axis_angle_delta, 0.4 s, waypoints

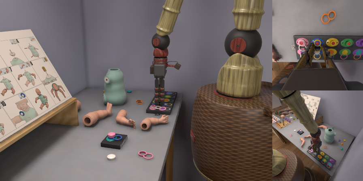R 307 -219 39, -1 0 -100, -24 -97 0, 32. Base. Camera 460 936 437, -3 -96 -29, -100 4 -1

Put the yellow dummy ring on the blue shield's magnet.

position: 0.0 0.0 0.0; rotation: -0.28 -0.79 -0.55 0.1; gripper: 4.7
base: 0.0 0.0 0.0
